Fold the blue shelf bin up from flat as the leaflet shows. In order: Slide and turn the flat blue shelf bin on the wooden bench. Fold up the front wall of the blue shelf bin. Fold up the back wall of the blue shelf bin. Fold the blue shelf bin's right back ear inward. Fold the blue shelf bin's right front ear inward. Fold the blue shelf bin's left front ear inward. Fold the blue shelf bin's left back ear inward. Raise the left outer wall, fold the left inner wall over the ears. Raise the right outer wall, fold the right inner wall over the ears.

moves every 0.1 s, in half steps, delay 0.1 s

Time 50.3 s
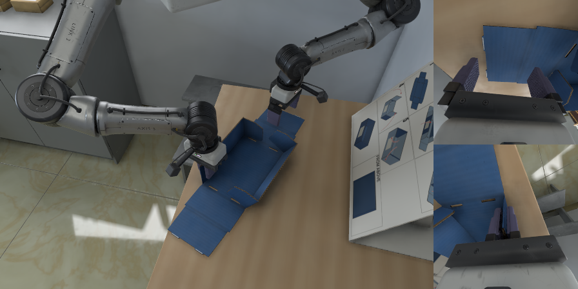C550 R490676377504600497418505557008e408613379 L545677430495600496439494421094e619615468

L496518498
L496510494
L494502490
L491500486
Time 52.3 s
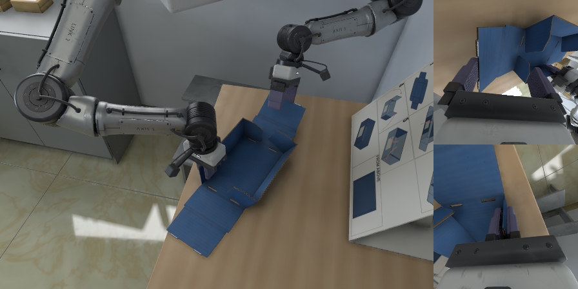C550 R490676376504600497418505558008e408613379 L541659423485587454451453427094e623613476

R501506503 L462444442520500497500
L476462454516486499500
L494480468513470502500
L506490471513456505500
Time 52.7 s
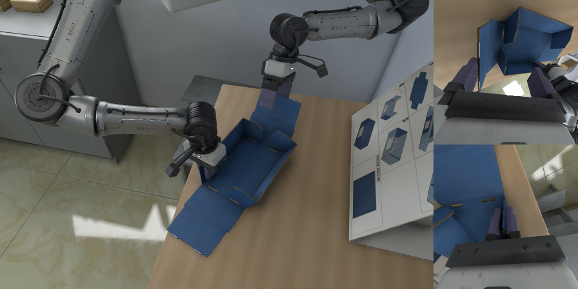C550 R490676376504600497418505558008e408613379 L534647411489593465455464418094e616608456

L509490469512448506500
L512492468512446506500
L512494472512446506500
L513496475515446506500
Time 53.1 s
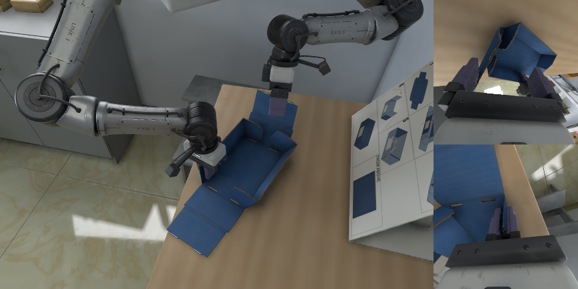C550 R490676376504600497418505558008e408613379 L536645405496596471486471405094e612610453

L514500478515444506500
L515502480513444505500
L514504487512446506500
L514506491512446506500
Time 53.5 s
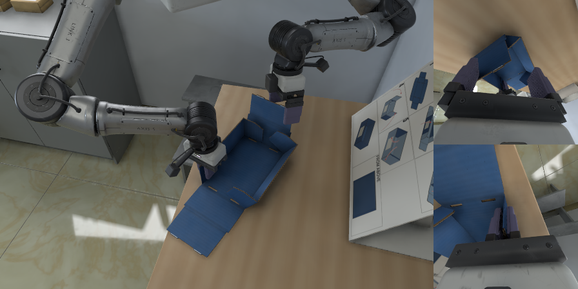C550 R490676376504600497418505558008e408613379 L539645400502598482533483407094e607614450

L513508493513446505500e495500493
L513508497515446506500e502488492
L513506500513446505500e507484495
L513506505511452505500e510484498
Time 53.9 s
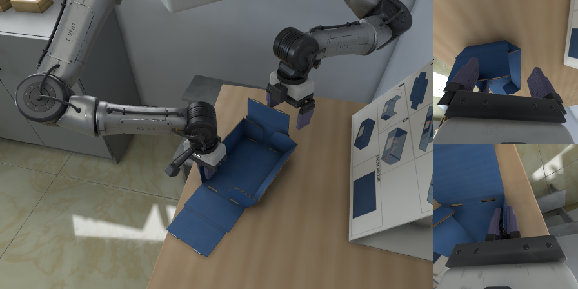C550 R490676376504600497418505558008e408613379 L541646399502600493564493423094e606614449

L511510505512462508500e509496505
L511524501522478523500
L508538493531492541500
L506544480533498549500
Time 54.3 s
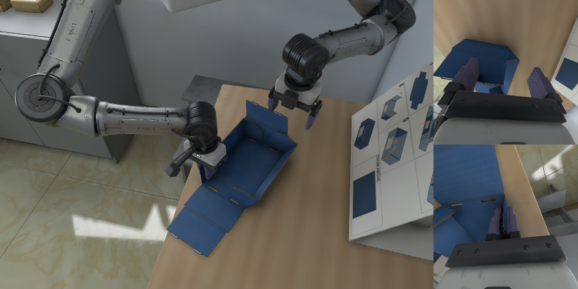C550 R490676376504600497418505558008e408613379 L544649399494600505583508444094e608613451

L501546471532500548500
L494542472528500546500
L493536478525500540500
L495522488513500523500
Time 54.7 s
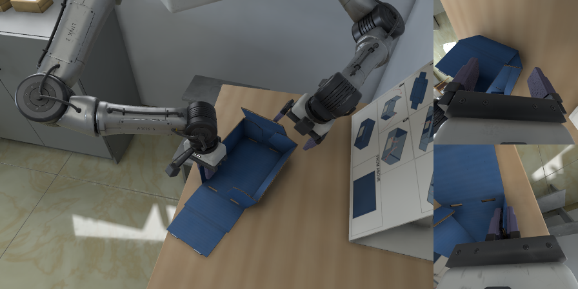C550 R490676376504600497418505558008e408613379 L544658394460587528572549451094e604620452

L497508496504500506500
hold
hold
R500506504502504501500 L485504508
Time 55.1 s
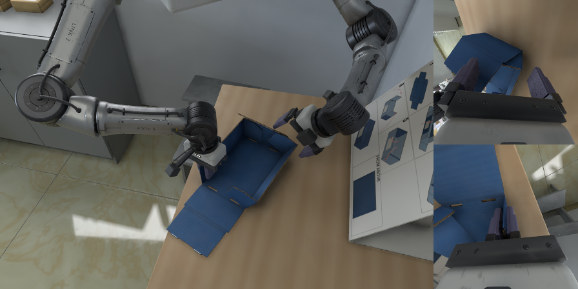C550 R490676376504600497418505558008e408613379 L544661393451581533566559454094e601622452

R498506504502508501500 L467506517
R498506504500510500500 L456504520499498497500
R497506505500512500500 L453502516496500494500
R497506505500512500500 L454504501490500484500
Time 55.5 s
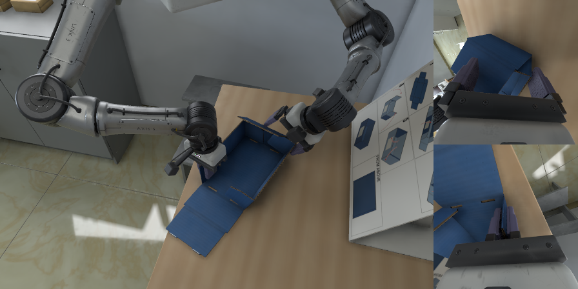C550 R490676377504600497422505562008e408613379 L537661395452582532568558454094e600623452

R497506505502510501500 L459508483483500476500
L466512474479500471500
L469518473480500469500
R501506503500502500500 L475524478480500469500
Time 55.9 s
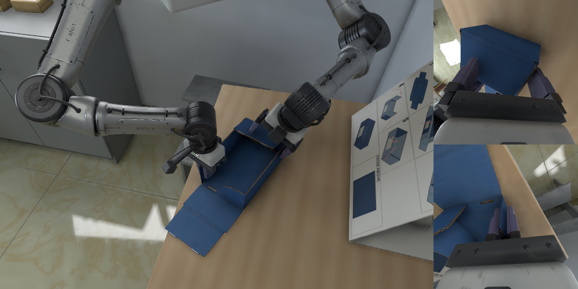C550 R489676377504600497425504566008e408614380 L528664391471593520577535448094e594622445

L482524482478500468500
L489524490481500472500
L492526498482500477500
L497530510487500482500
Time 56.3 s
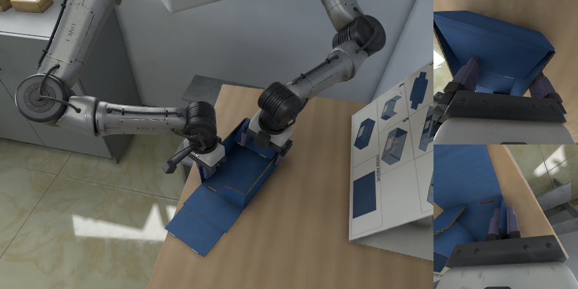C550 R489676377504600497425505566008e408614380 L525669388491599506582511444094e589621442

L502530519491500486500
L504530527498498486500
L509530531505498487500
R500506500 L512526533506500492500
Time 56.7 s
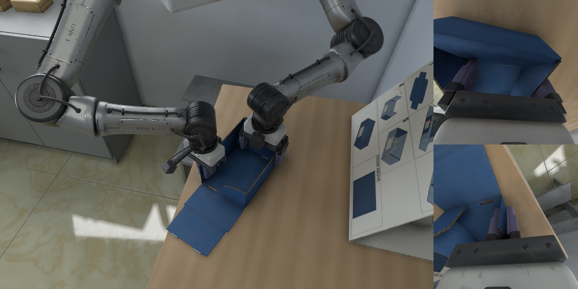C550 R489676377504600498425504566008e408614380 L526673391501600503583501444094e589622442

R498506499499504502500 L515516532505500496500
R496506495497506501500 L517510529504500497500
R493506492497508501500 L518506527
R491506486 L522506532
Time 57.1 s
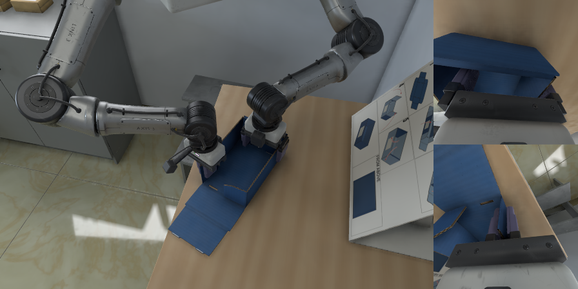C550 R490676377504600498425504566008e408614380 L528675396503600505584500445094e590624444

R488506485499510502500 L525512538
L526516536
L523522534e519498512
L519530532505512494500
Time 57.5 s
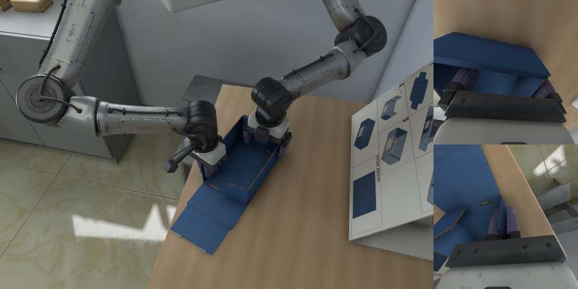C550 R490676378504600498424504565009e408614380 L529674397500600503586501449094e593624447

R485506481 L520536531504514493500
R487506482 L517544529504514493500
R489506483497510501500 L516552526
R489506486 L516550526
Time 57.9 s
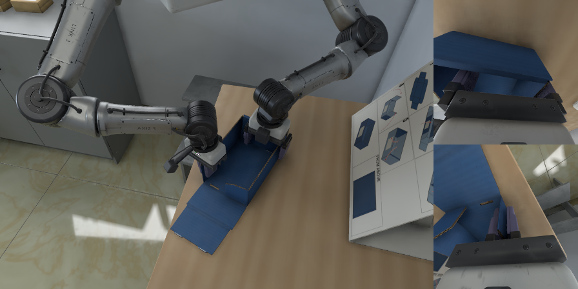C550 R490676378504600498424505565009e408614380 L529677397497600502586503449094e593625448

R491506486499508502500 L519540528503514490500
R490506488 L513526518
R492506489 L506524514502508496500
R493506492497508501500 L503522511502506501500
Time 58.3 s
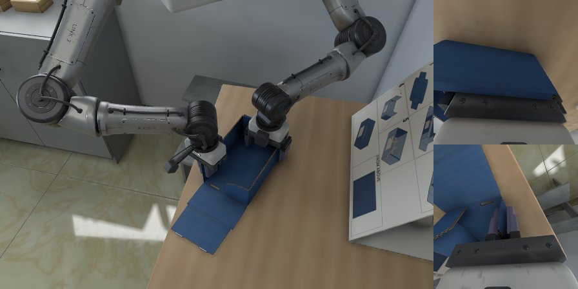C550 R490676378504600498424504565008e408614380 L530679398502600500584499446094e593625448

R495506493497506501500 L501518512501504503500
L501518512
L501518512503504504500
hold
hold
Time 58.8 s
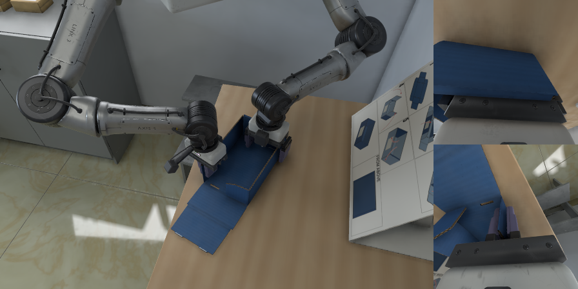C550 R490676378504600498424504564008e408614380 L530679398502600499584498445094e594625448

L497498505
L494482504505502503500
L492480503509500500500
R493506492499506502500 L493488505512496495500
R492506489499506502500 L498496513509496496500
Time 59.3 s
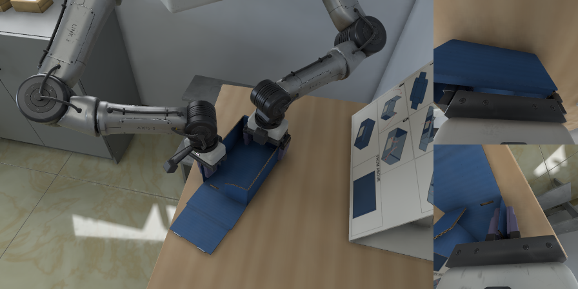C550 R490676378504600498425505565008e408614380 L529677398502600502584500446094e593624447

R490506488499510502500 L507500522
R491506486 L516504531
R490506484498514504500 L520506535
L518506532
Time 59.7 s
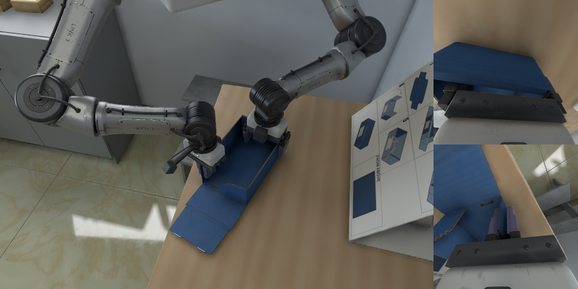C550 R490676377504600498424504565008e408614380 L529676400502600504586500448094e593624448

L518510527
L517516524505510496500
R486506479497512501500 L516524522504510497500
L512530520
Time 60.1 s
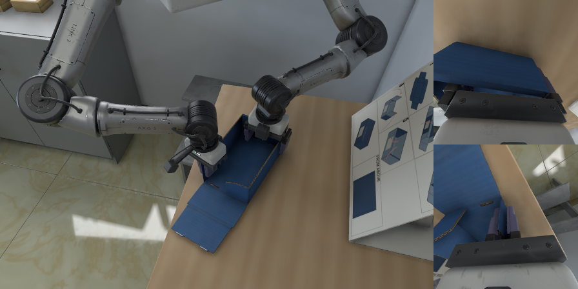C550 R490676378504600498424504565009e408614380 L530676401501600503587500451094e595625450

R487506482497512501500 L511536517503512495500
R489506483 L510540516501512494500
R489506486497510501500 L508540515
R491506486 L507534513500510496500
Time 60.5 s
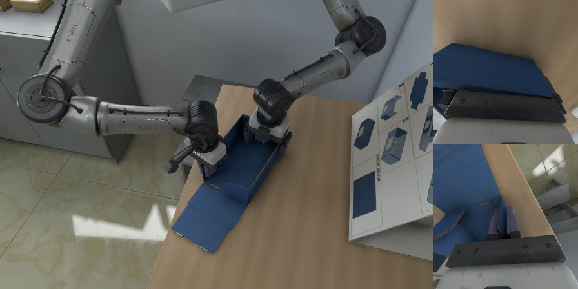C550 R490676378503600498424504564009e408614380 L530679401500600503587502451094e594626450

R493506487 L505532512499510497500
R494506490497508501500 L503528508498510499500
R496506491 L500522504497510501500
L500522504497508501500
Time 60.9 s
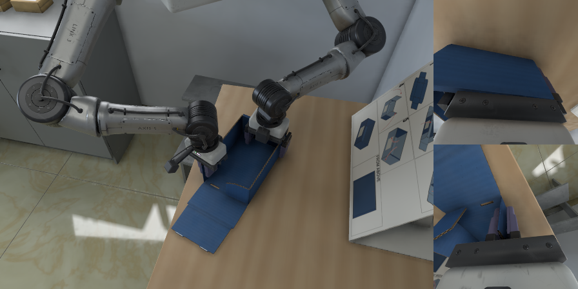C550 R490676378503600498423504564008e408614380 L530679401500600501587500450094e594626450

hold
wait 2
R495504493497508501540
R495502493497508501540
R495500493497508501540
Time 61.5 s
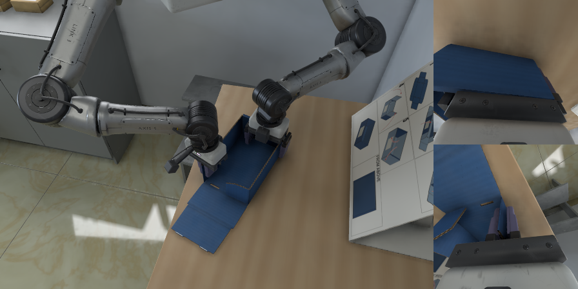C550 R490676378503600499423503564008e408614380 L530679401500600501586500450094e594626450

R495498493497508501540
R496492494498506499540
R498486499498504499540
R499466502498502499540
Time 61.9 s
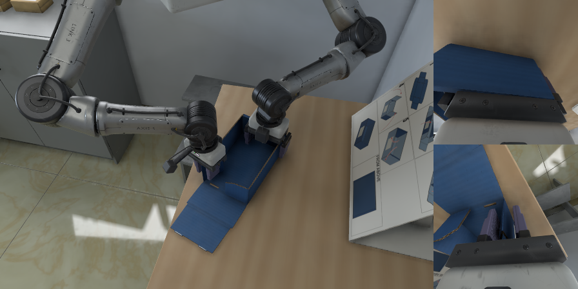C550 R490675377504600498425504566033e408614380 L530679401500600501586500449094e595626450

R499444502500502500540
R498424495502508501540e496464482
R495418484502516501539
R491444461502532501500
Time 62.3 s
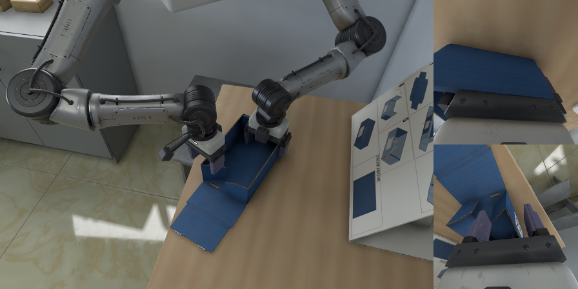C550 R490661376503600497428504569068e407609378 L530679401500600501586500448094e594626450

R488482444504548502500
R488500435505556503500
R487504433505556503500
R487506433506556501500
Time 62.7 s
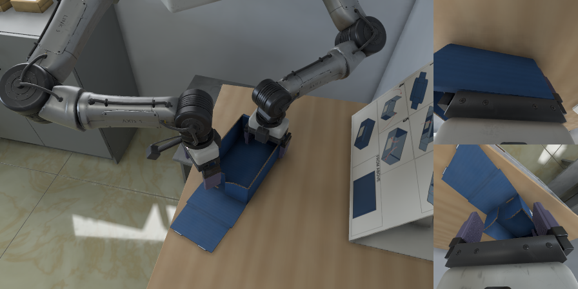C550 R487657363501600499457501590094e406605376 L530679401500600501586500448094e594626450

R486508435504556500500
R490512441504556502500
R494518450504556502500
R497526458504556502500
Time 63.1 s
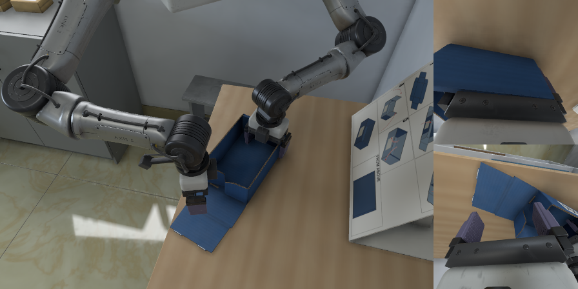C550 R485659348501600503503497600094e409606375 L530679401500600501586500448094e594626450

R497532462504556502500
R499546468504554502500
R498556474504546502500
R498560486502528501500
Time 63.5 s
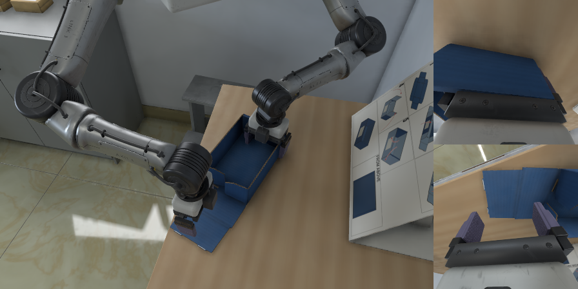C550 R485669340501600506542494591094e413611376 L530679401500600501586500448094e594626450

R497552496
R499532502
hold
R499502502500500500500
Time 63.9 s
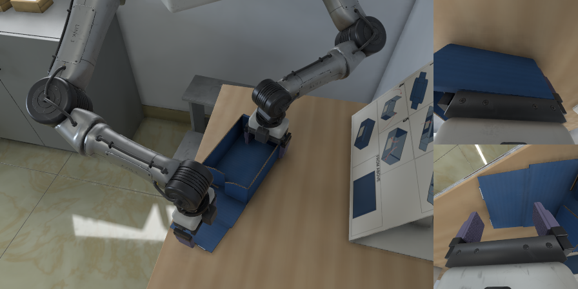C550 R485676339501600506545494589094e415614377 L530679401501600501586500448094e594626450

hold
R498504504
R496514507500502500500
R495528513500504500500e496504503
R495528513e498506504
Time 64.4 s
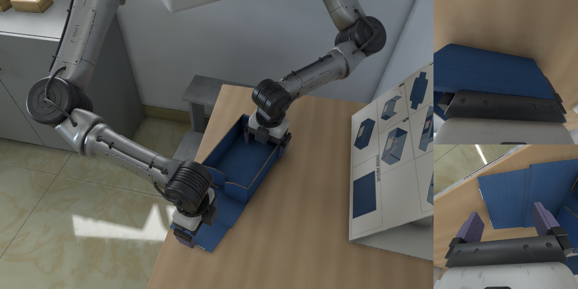C550 R485677339501600506546494589094e415615378 L530679401500600501586500448094e594626450

R500518509
R504510509
R505504512
R506500514
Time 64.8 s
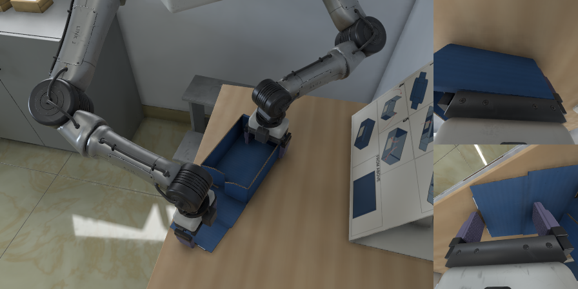C550 R485681342501600506547494588094e415616378 L530679401500600501586500448094e594626450

R507500513499500497500
R507498513497504485500
R510496512494508472500
R509492509504514471500
